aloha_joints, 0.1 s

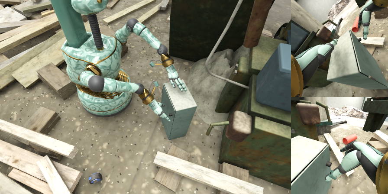R joints 135 31 34 108 57 48 -21, 524 -175 337, 51 39 -77, 60 -80 0, 60, tips 13 -11 103, 13 88 104, 5 37 62. L joints 146 -16 11 79 36 -23 -37, 505 -8 378, 12 -7 -99, -86 49 -14, 25, tips 46 -87 62, 22 -121 82, 4 -129 86. Torso joints 4. Camera 618 -674 1131, -24 56 -80, 93 38 -1
[2.549, -0.280, 0.194, 1.379, 0.623, -0.394, -0.646, 0.31, 0.046, -0.087, 0.062, 0.022, -0.121, 0.082, 0.004, -0.129, 0.086, 2.355, 0.534, 0.593, 1.880, 0.987, 0.842, -0.373, 0.74, 0.013, -0.011, 0.103, 0.013, 0.088, 0.104, 0.005, 0.037, 0.062, 0.004]

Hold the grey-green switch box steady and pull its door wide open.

[2.541, -0.275, 0.203, 1.393, 0.624, -0.372, -0.657, 0.31, 0.047, -0.087, 0.063, 0.022, -0.121, 0.081, 0.004, -0.129, 0.086, 2.318, 0.512, 0.600, 1.856, 0.967, 0.842, -0.349, 0.58, 0.013, 0.001, 0.104, 0.013, 0.076, 0.105, 0.005, 0.036, 0.063, 0.004]
